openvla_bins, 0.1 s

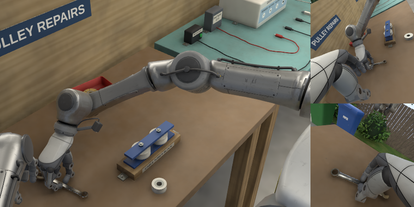R -260 228 1094, 7 86 51, -58 45 -68, 0, tips 18 38 122, 19 62 123, 7 47 75, -11 44 66. L -292 187 868, -1 79 61, -8 61 -79, 43, tips 14 -21 134, 26 -80 135, 7 -81 135, -11 -43 71. Base. Camera 861, 1 -79 -61

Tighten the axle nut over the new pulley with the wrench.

129 123 125 128 128 128 0 128 128 128 128 128 128 128 128 128 128 128 128 129 128 128 128 128 128 105 128 127 128 128 128 129 128 128 128 128 128 128 128 128 128
